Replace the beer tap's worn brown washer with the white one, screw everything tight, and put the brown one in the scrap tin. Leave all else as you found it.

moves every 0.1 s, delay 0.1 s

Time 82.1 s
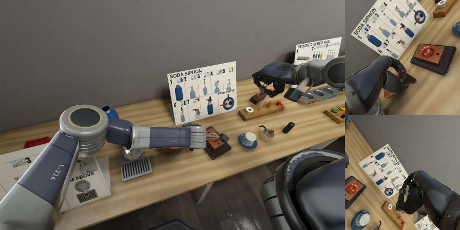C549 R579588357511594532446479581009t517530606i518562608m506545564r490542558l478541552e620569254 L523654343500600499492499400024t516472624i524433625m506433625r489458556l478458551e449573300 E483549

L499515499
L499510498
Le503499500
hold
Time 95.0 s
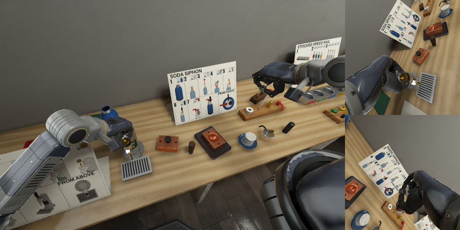C549 R579588358511594532446479581009t517530606i518562608m506545564r490542558l478541552e620569254 L456624326500600500464500407009t518470624i515436625m506455563r490457556l478458550e392606255 E483549

L497499500500456500500
L497499500500453501500t498486496i502514496e522503528
L497499499501455501500t498487496i502512496
L497499499501464501500t497493498i501506498m500500499
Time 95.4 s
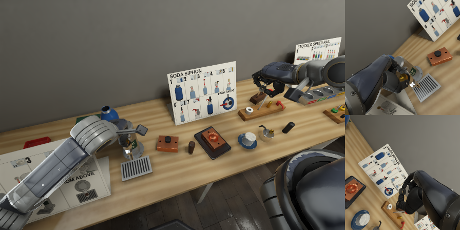C549 R579588358511594532446479581009t517530606i518562608m506545564r490542558l478541552e620569254 L455624326500600500521500402010t518470624i516436625m506455563r490457556l478458550e399608262 E483549

L497499498500473500500t498491497i501508498
L497499498500477500500t498488497i501510498e513493519
L499499498500478500500t499486496i501513497e497469528
L499499498499477500500t499484495i502515495m500500501e485438537
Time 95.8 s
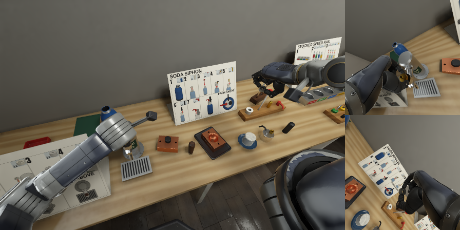C549 R579588357511594532446479581009t517530606i518562608m506545564r490542558l478541552e620569254 L455624326500600501559500419010t517470624i516435625m506455562r490457556l478458550e407608271 E483549

L497500497499475500500t500483494i502517494e489427537
L497499497499481500500t500482494e499448525
L498499497499491500500
hold
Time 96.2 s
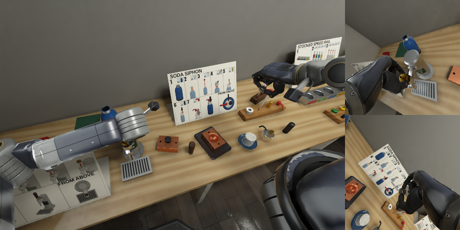C549 R579588357511594532446479581009t517530606i518562608m506545564r490542558l478541552e620569253 L455624326500600501581501441010t516470624i515436625m506455563r490457556l478458550e404583285 E483549

hold
Li502515496
L498499496t500484495i502510497m500501501
Lt499499501i501496502m499504514r500500501l500500501
Lt498518503i503477503m498489545r500500503
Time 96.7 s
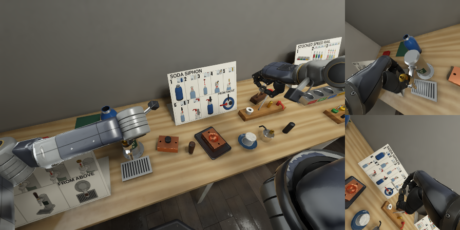C549 R579588357511594532446479581009t517530606i518562608m506545564r490542558l478541552e620569253 L455624326500600501581501441010t517470624i516436625m506456564r490457556l478458550e404583285 E483549

Lt498535501i505465500m498458558r500501504l501501503
Lt499538497i506468497m499441543r500502505l500501505
Li505481496m502454517r500501503l501502507
Li503491498m502477502r500500502
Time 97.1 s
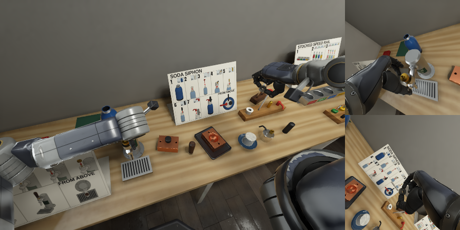C549 R579588358511594532446479581009t517530606i518562608m506545564r490542558l478541552e620569254 L455624326500600500581500441086t515506625i522400626m504411625r490459561l478459555e404583285 E483549

Lm501488500r500500502l501501503
hold
Lr500500502l500500501
Lr500500502
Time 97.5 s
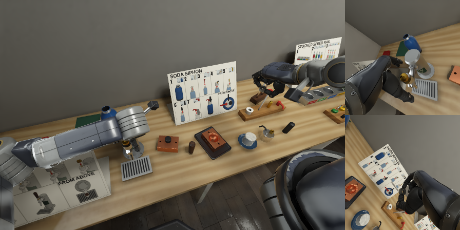C549 R579588358511594532446479581009t517530606i518562608m506545564r490542558l478541552e620569254 L455624326500600500581500441096t515512623i524394624m506394626r490459563l479461559e404583285 E483549

L499500499500503500500t500489502i500505501m500505500r500501503e497494500
L499500499500515500500t500482502i500512501m500512500r500501502e487486495
L499500499500528500500t500483502i500514501
L499500498500540500500t500488500i500512500m500511500e467486475
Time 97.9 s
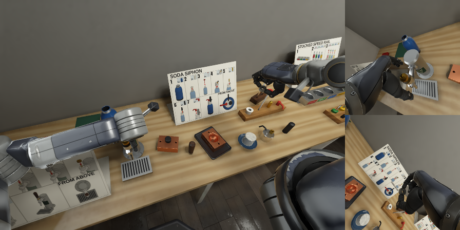C549 R579588358511594532446479581009t517530606i518562608m506545564r490542558l478541552e620569254 L455624326500600500570500429081t515499625i524404626m506402626r490460566l479461560e398578282 E483549

L499500498500548499500t500489500i500511500m500511500
Rt501501500 L499500498500551499500t500488500i500511500m500512500e461487458
L499499498500551499500t500487500i500511500m500512500
L500499499500547499500i500512500m500512500e476487465
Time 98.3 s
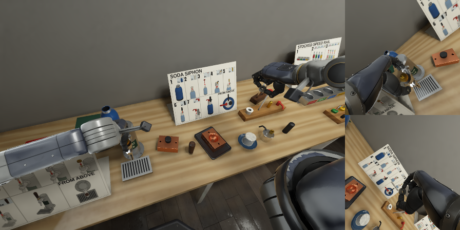C549 R579588358511594532446479581009t518529607i519562608m506545564r490542558l478541552e620569254 L455625326500600499516499401056t515486625i524416626m506414626r490460566l479461560e386574270 E483549

L500499499500543499500t500498500i500505500m500511500
L499499499500541499500t500498500i500505500m500506500
L499499500501538499500t500499499m500501499
L499499500501537499500t500499500m500501500
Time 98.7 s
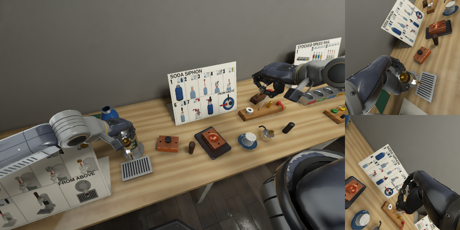C549 R579588358511594532446479581009t519529607i519561608m506545564r490542558l478541552e620569254 L455625326499600499451498413037t515479625i524426626m506428626r490460566l479461560e378569259 E483549

L499499500500538499500
L500499500500539499500
L501499499500542499500
Rt499502498i500496498 L500499499500546500500
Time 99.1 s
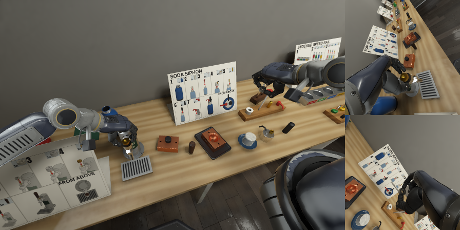C549 R579588358511594532446479581009t519529607i519561608m506545564r490542558l478541552e620569254 L455625326500600500408499460035t515478625i524429626m506428626r490460566l479461560e381575262 E483549

L500500499500550500500
L500500499500552500500
L500500498500550500500t500493500i500506500m500506500e529493537
L500499498500542500500t500489500
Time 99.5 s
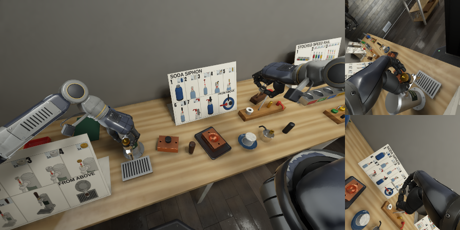C549 R579588358511594532446479581009t518530607i518562608m506545564r490542558l478541552e620569254 L455625326500600500403500524035t515478625i524429626m506429626r490460566l479461560e389577273 E483549

L499499499500531500500t500494500i500506500m500506500
L499499499500516500500t500500499i500506500m500506500
L500500498501506501500t500495498i500502499m500502499
Lt501487497i499504499m500503498r500500498l500500498
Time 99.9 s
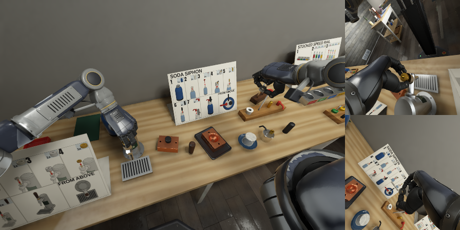C549 R579588357511594532446479581009t518530607i518562608m506545564r490542558l478541552e620569254 L455624326501600500424501565022t515474625i524436626m506436626r490460566l479461560e397574282 E483549

L499500499t502481495i499506498m500505497r500500497l501500497
Li499506498r500500497
Lt502482495i499508498m500506498r500500497l501499497
L500499498500499500500t502484495i499508497r500500497
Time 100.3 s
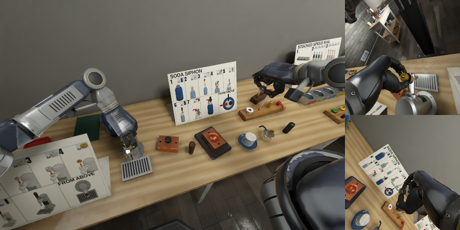C549 R579588357511594532446479581009t518530607i518562608m506545564r490542558l478541552e620569254 L455625326500600500425500566020t515471624i524436625m506437625r490460563l479461557e398574282 E483549

Lt501488496i499506498m500504498r500500497l500500498
Lt502486496i499507498r500500497l500500498
L499499498500495500500t502485496m500504498l500500498
L499499498500480500500t502487497i499505499m500503499r500499497l500499498e486502487
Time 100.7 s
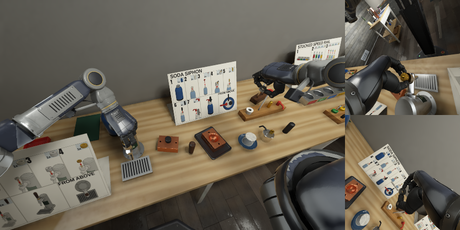C549 R579588357511594532446479581009t518530607i518562608m506545564r490542558l478541552e620569254 L455625326500600500424500565020t515471624i524436625m506437624r490460559l479460554e397574282 E483549

L499499498500465500500t502488497l500499498
L499499498500454500500e471506466
L500499498501448500500t503487496i499507498m500504498r499499499l500499499
L500499498501447500500t503485496m500505498l500499499e473499462
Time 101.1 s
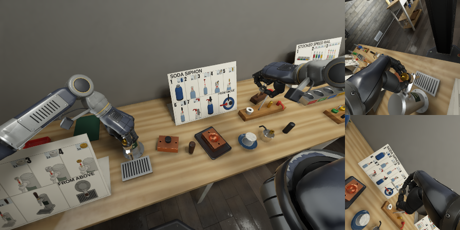C549 R579588357511594532446479581009t518530607i518562608m506545564r490542558l478541552e620569254 L455625326499600499403499524020t514471624i524435625m506436625r491459557l479459552e389576273 E483549

L500499498501449499500t503483495i499508497m500506498r499499499
L500499498501454499500r500499499e484487475
L501499499501460499500t504483495
L501500499500463500500e495488494
